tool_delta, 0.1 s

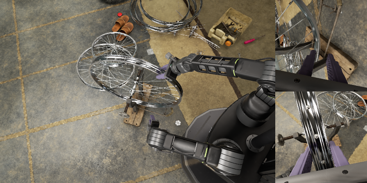R 62 1137 604, -50 83 25, 37 -6 93, 40. L 9 1586 477, -12 65 75, -21 72 -66, 28. Camera 1783, -5 92 40, 100 6 0

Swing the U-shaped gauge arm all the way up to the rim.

R500501499501500502460 L535508533493505501503
